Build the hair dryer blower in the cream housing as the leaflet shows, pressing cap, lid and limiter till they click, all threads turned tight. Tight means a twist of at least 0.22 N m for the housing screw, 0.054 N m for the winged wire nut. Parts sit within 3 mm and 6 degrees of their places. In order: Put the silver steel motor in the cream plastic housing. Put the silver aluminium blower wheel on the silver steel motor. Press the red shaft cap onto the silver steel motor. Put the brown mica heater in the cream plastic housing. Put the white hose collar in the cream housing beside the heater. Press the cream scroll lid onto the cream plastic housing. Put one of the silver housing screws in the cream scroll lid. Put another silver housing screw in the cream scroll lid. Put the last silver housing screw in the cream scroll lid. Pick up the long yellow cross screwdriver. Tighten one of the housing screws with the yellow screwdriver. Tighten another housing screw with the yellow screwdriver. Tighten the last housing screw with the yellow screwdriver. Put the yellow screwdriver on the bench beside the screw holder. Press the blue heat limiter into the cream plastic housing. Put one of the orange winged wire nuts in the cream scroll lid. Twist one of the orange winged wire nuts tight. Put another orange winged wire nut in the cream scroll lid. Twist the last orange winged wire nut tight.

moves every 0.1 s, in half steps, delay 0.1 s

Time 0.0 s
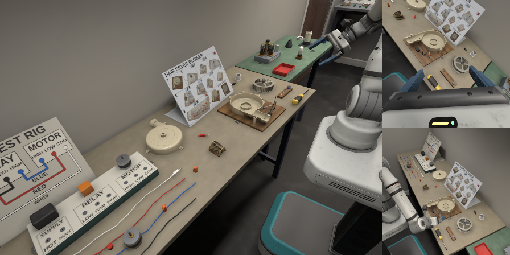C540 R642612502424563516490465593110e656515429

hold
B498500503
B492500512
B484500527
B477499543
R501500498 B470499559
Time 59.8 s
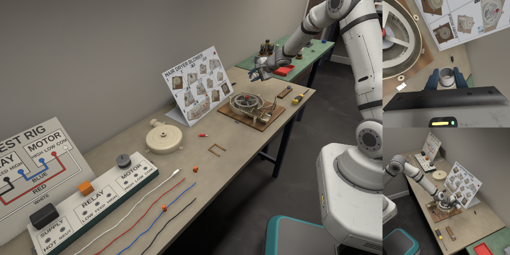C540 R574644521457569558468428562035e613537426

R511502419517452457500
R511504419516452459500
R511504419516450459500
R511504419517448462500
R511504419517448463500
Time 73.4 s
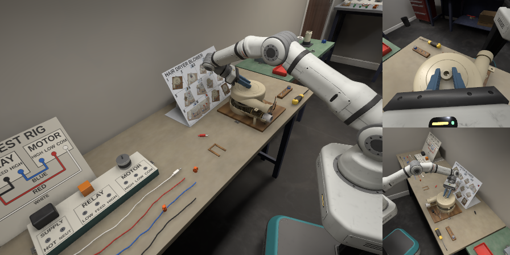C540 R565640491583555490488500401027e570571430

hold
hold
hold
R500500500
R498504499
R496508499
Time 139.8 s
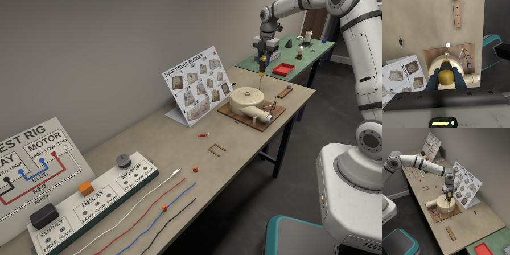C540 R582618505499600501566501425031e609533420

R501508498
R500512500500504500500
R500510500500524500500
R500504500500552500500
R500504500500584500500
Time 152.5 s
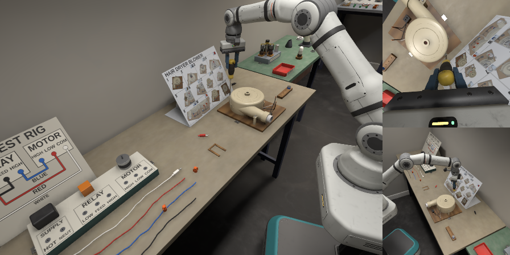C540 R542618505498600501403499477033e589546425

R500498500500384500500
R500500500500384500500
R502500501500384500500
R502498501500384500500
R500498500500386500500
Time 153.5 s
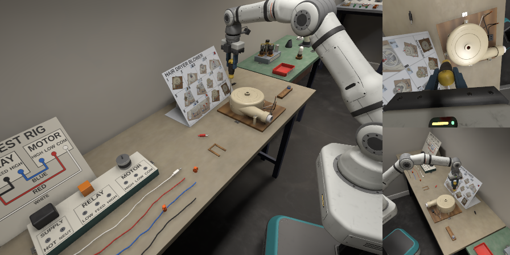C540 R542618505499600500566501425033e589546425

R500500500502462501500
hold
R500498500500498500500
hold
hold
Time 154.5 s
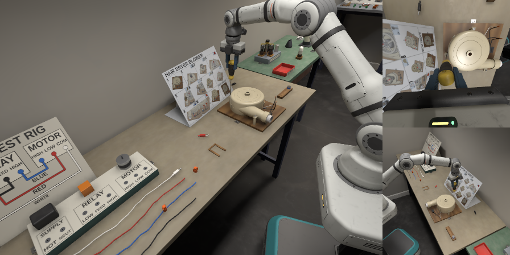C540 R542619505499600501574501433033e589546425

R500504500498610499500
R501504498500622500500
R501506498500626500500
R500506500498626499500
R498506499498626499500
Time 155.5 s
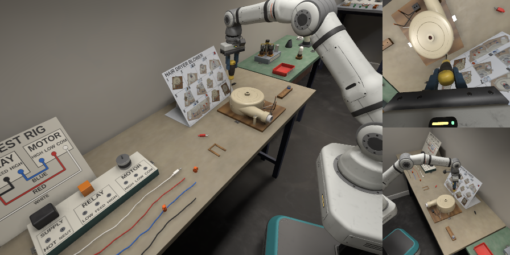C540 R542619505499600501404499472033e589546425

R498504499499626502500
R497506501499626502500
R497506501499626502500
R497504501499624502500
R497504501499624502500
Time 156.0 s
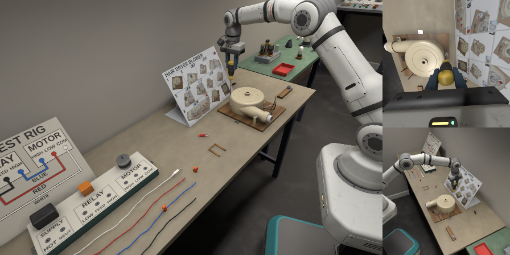C540 R542619505499600501433499574033e589546425

R497504501499626502500
R499506502502626501500
R499504502502626501500
R499504502500618500500
R499498502500576500500
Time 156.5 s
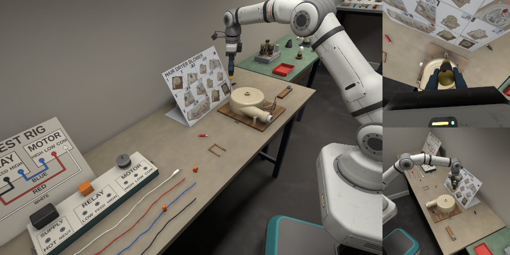C540 R542620505500600500537500593033e589546425

R500490500502522501500
R500490500502458501500
R500492500502406501500
R500498500500382500500
R501498498500376500500
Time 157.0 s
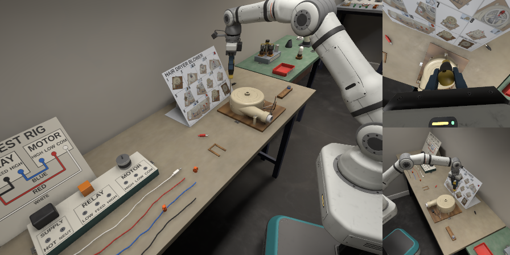C540 R542618505499600501516499599033e589546425

R501498498500376500500
R501498498500376500500
R501500498500376500500
R501500498500376500500
R503498499500376500500
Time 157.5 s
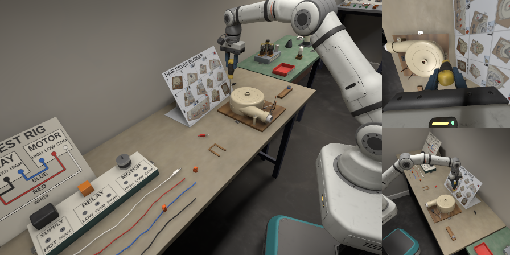C540 R542618505499600501418498558033e589545425

R502498501501376498500
R502500501501376498500
R500500500500376500500
R500500500500376500500
R502498501500376500500
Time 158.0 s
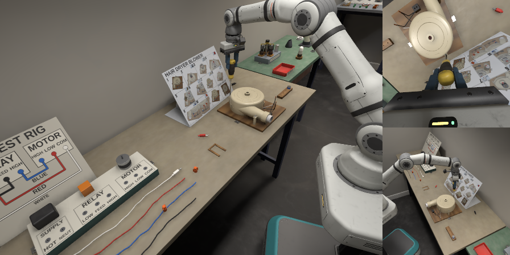C540 R542618505499600500412499452033e589546425

R502498501500376500500
R500500500500376500500
R500500500502376501500
R500500500502376501500
R502498501500376500500
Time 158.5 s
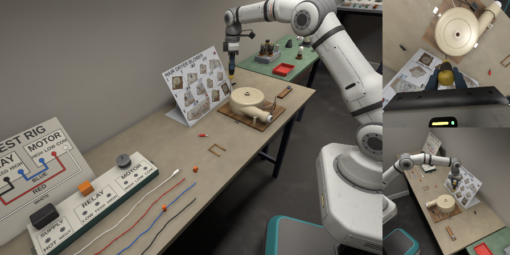C540 R542618505499600500505500400033e589546425

R502498501501380498500
R499498502500400500500
R498498499500424500500
R500500500500458500500
hold
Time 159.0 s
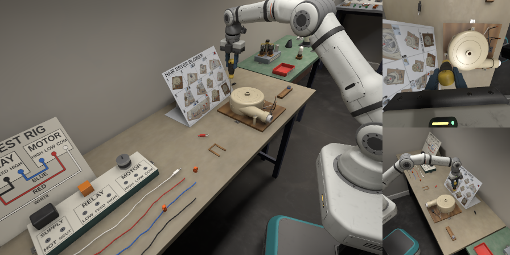C540 R542618505500600500580500440033e589546425

hold
hold
R500506500502500501500
R500514500502502501500
R500510500500524500500
R500506500500554500500
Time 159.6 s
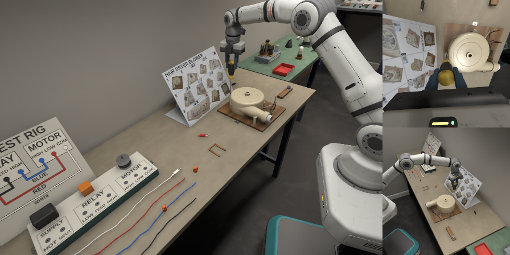C540 R542619505499600501581501442033e589546425

R500506500500586500500
R501506498500610500500
R500506500499624502500
R500506500499626502500
R500506500499626502500
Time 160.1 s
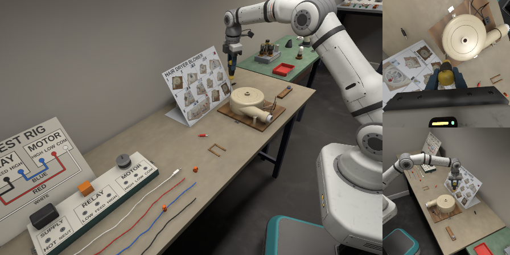C540 R542620505499600501517501401033e589546425

R498506499499626502500
R498506499499626502500
R498506499499626502500
R497506501499626502500
R497506501499626502500
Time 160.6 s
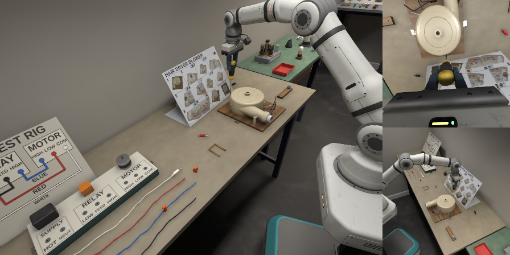C540 R542620504499600501418500442033e589546425

R497506501499626502500
R497506501499626502500
R497506501499626502500
R497506501499626502500
R498506499502624501500
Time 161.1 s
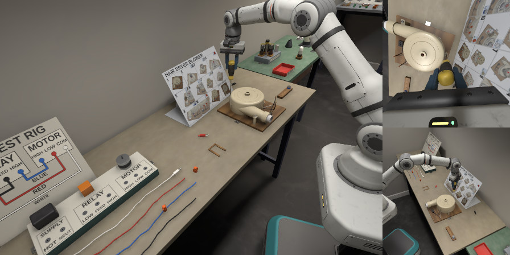C540 R542620505499600500412499548033e589546425

R497506501502624501500
R499506502499626502500
R499506502499626502500
R499506502500626500500
R499504502500618500500
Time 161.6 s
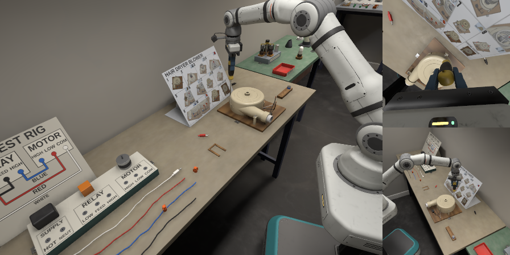C540 R542620505499600500505500600033e589546425

R499498502500576500500
R500490500502522501500
R500490500502458501500
R501492498502412501500
R501498498500414500500
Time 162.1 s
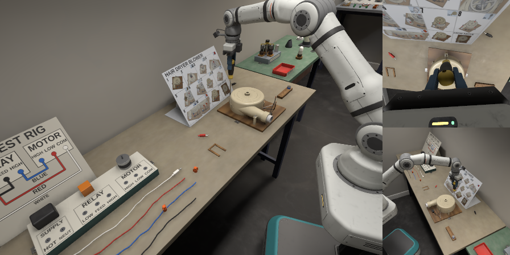C540 R542619505499600501546500589033e589546425

R500498500500440500500
R500498500500456500500
R500500500500460500500
R500500500500460500500
R501500498500454500500
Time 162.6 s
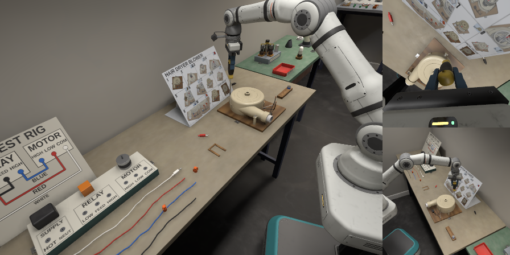C540 R542618505499600501490499600033e589546425

R501498498500426500500
R503498499500396500500
R502498501500380500500
R500500500501376498500
R500500500501376498500
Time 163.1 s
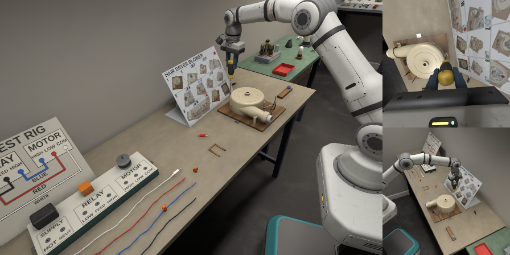C540 R542618505499600501425499567033e589546425

R501500498500376500500
R503498499500376500500
R502498501500382500500
R500498500500408500500
R500500500500438500500
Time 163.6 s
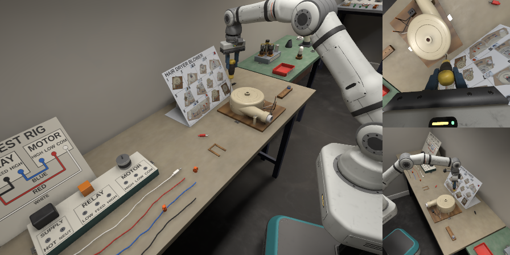C540 R542618505499600501407499463033e589546425

R502500501500456500500
R502498501500460500500
R500498500500458500500
R500500500500452500500
R500500500500426500500
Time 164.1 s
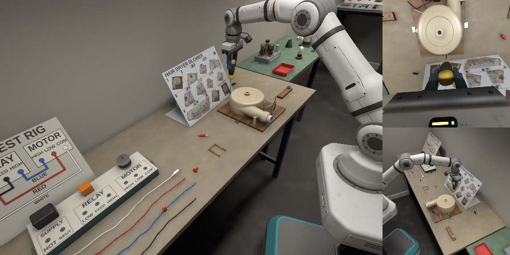C540 R542618505499600500433499425033e589546425

R500500500502396501500
R500498500502380501500
R502498501503378499500
R502498501501376498500
R500500500500380500500
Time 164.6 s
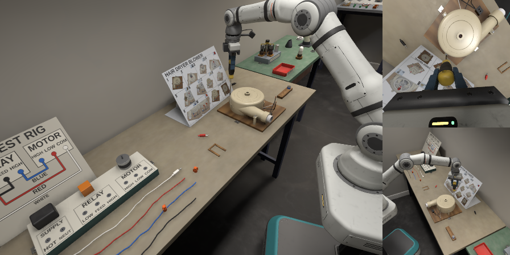C540 R542618505499600501516501401033e589546425

R498500499500400500500
R500498500500426500500
R500498500500458500500
hold
hold
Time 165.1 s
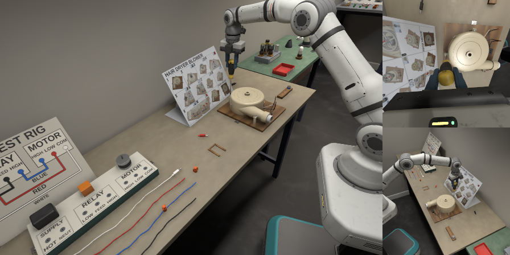C540 R542618505499600500581501442033e589546425

hold
R500506500
R500512500500504500500
R500512500500524500500
R500504500500552500500
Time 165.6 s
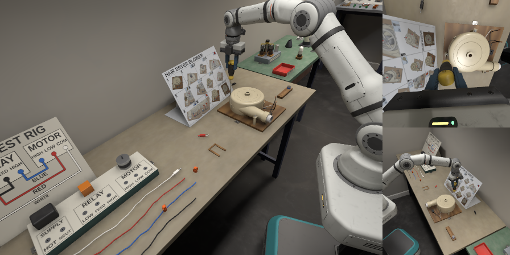C540 R542620505499600500580501440033e589546425

R501504498500586500500
R501504498500612500500
R501504498500624500500
R500504500500626500500
R500504500497624501500
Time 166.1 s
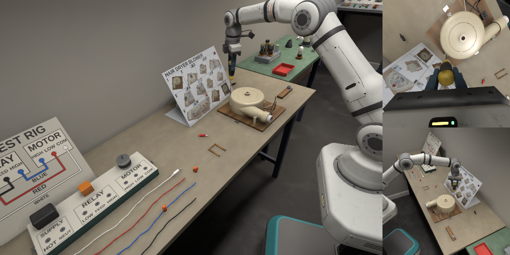C540 R542620505499600501505501400033e589546425

R501504498499624502500
R501504498499626502500
R499504497500626500500
R498504499497626501500
R498504499497626501500
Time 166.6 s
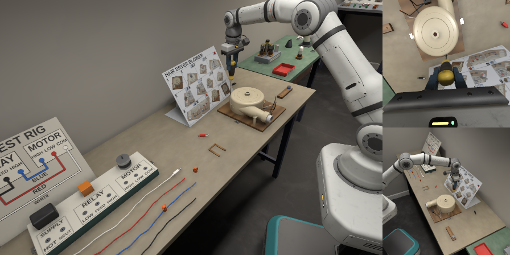C540 R542620504499600501413500451033e589545425

R498504499499626502500
R498504499499626502500
R498504499499626502500
R498504499499626502500
R497504501499626502500
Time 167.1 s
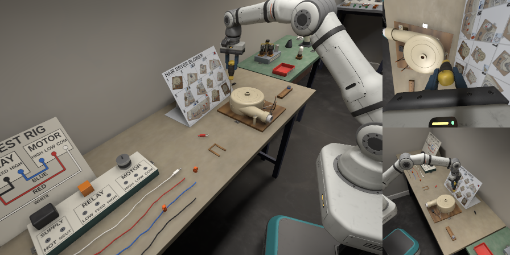C540 R542620504499600501418499558033e589546425

R497504501499626502500
R497504501499626502500
R497504501499626502500
R497504501499626502500
R499504502499618502500
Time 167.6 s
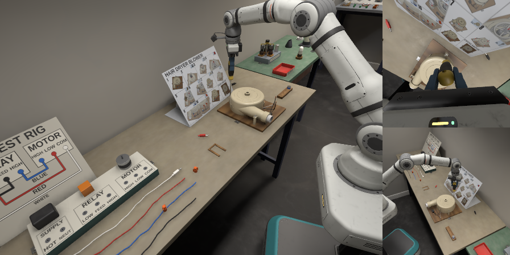C540 R542620505500600500516500599033e589546425

R500498500502576501500
R500490500502522501500
R498490499500456500500
R500492500500406500500
R501498498500382500500
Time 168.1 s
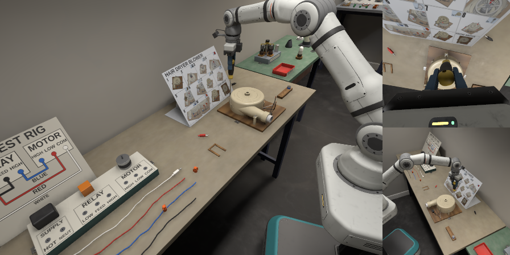C540 R542619505499600501537500593033e589546425

R501498498500376500500
R501498498500376500500
R500500500500376500500
R503500499500376500500
R503500499500376500500
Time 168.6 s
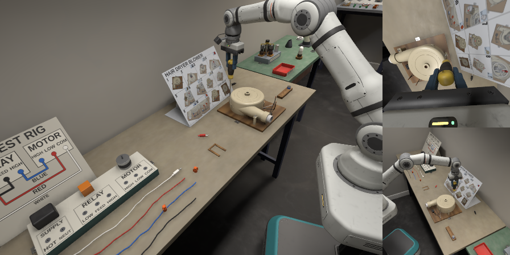C540 R542619505499600501433499574033e589546425

R503498499500376500500
R502498501500376500500
R502498501500376500500
R502500501501376498500
R500500500501376498500
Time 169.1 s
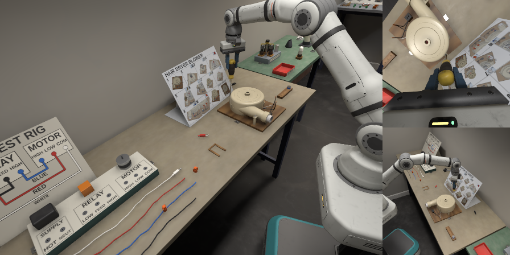C540 R542618505499600500404499472033e589545425

R500500500500376500500
R500498500500376500500
R502498501500376500500
R500498500500376500500
R499500502500376500500
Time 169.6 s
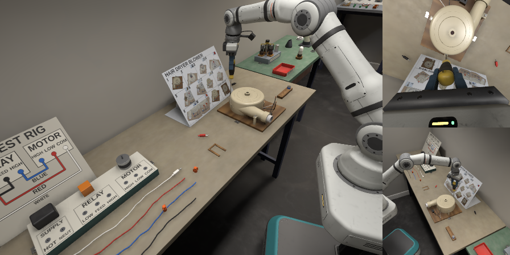C540 R542618505499600500483500402033e589546425

R499500502502376501500
R500498500502380501500
R500498500500398500500
R500498500500424500500
R500500500500460500500
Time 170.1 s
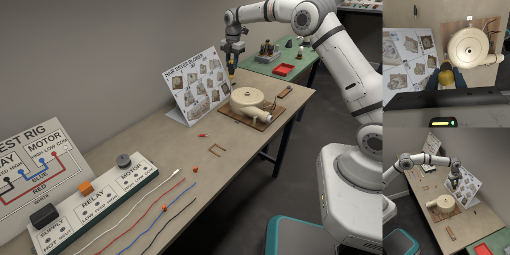C540 R542618505499600500574501433033e589546425

R500498500500486500500
hold
R500500500
R500502500
R500506500
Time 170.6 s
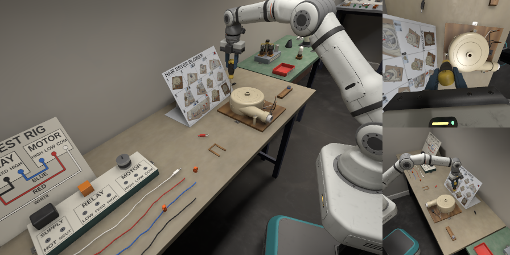C540 R542619505499600500582501442033e589546425

R500512500500504500500
R500512500500524500500
R500506500500552500500
R500504500500586500500
R500504500500612500500
